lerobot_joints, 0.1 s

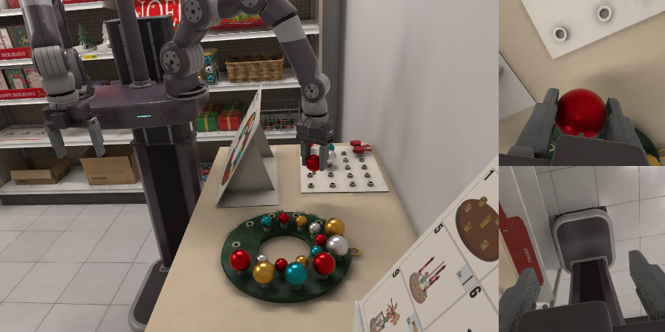R joints -29 5 34 104 0 37 29, 349 -28 262, 0 0 -100, 0 -100 0, 94. L joints 70 36 32 86 0 27 75, 196 567 126, -1 -1 -100, 58 82 -1, 48. Torso joints 819. Base. Camera 1136 501 616, -88 -12 -46, -9 99 -8
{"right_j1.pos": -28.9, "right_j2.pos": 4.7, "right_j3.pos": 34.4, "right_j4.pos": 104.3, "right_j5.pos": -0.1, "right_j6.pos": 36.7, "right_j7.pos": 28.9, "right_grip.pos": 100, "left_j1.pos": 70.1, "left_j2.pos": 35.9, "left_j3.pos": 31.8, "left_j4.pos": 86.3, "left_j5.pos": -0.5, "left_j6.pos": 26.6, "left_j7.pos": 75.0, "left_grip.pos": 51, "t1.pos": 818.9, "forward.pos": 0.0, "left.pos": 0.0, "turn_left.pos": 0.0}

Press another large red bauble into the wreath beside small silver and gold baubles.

{"right_j1.pos": -28.9, "right_j2.pos": 4.7, "right_j3.pos": 34.4, "right_j4.pos": 104.3, "right_j5.pos": 0.0, "right_j6.pos": 36.7, "right_j7.pos": 28.8, "right_grip.pos": 100, "left_j1.pos": 63.5, "left_j2.pos": 39.4, "left_j3.pos": 29.7, "left_j4.pos": 81.8, "left_j5.pos": 0.6, "left_j6.pos": 29.3, "left_j7.pos": 83.8, "left_grip.pos": 40, "t1.pos": 818.9, "forward.pos": 0.0, "left.pos": 0.0, "turn_left.pos": 0.0}
